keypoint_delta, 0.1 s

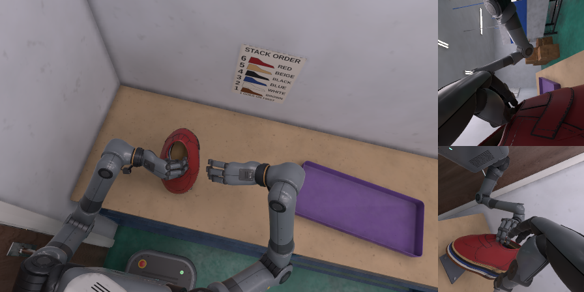R 92 845 276, -29 83 48, -96 -25 -14, 80, tips 17 -2 123, 28 95 125, 6 95 124, -17 95 121. L -47 925 322, 82 43 37, -53 36 77, 2, tips 16 -38 123, 24 -57 125, 6 -56 124, -13 -49 119. Camera 1221, 8 92 39, 100 -9 0

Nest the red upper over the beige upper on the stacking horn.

R500500500505501500496499499t500500500i500500500m500500500r500499500 L496497498494504507505496491t501507500i501494500m500494501r499492501
